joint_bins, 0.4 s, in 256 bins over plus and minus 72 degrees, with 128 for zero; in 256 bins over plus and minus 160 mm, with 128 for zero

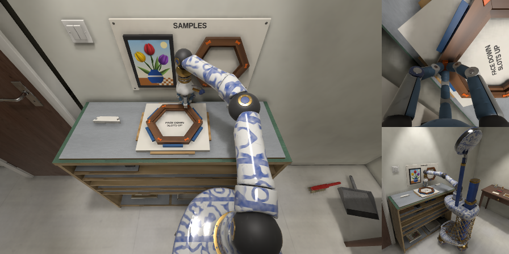R joints 9 74 80 54 -71 93 -77, 643 176 64, -1 -1 -100, -50 87 -1, 4, tips 0 -11 146, 9 5 146, -8 4 146. Torso joints 504. Base. Head 0 52. Camera 15 151 662, 62 0 -78, 0 -100 0

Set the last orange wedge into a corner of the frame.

128 128 128 128 128 128 128 18 128 120 130 136 133 131 121 132 131 128 128 128 128 128 128
